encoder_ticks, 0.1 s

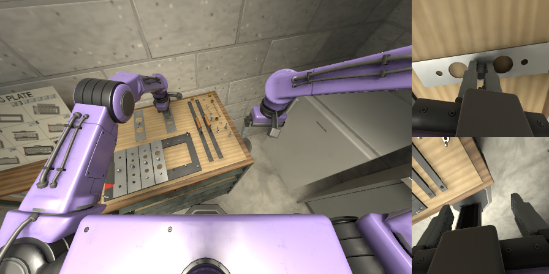R joints 165 16 16 125 -11 -56 45, 407 -195 197, 0 0 -100, 0 -100 0, 94. L joints 109 -5 -4 55 24 -64 106, 641 216 29, 0 0 -100, 100 -3 0, 14. Torso joints 789. Base. Head 0 58. Camera 120 0 630, 53 0 -85, 0 -100 0
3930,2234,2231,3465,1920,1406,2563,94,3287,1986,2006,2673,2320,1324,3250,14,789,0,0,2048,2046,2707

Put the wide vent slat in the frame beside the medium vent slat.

3934,2235,2229,3469,1919,1408,2563,94,3366,1976,2011,2772,2319,1351,3239,0,789,0,0,2048,2046,2707
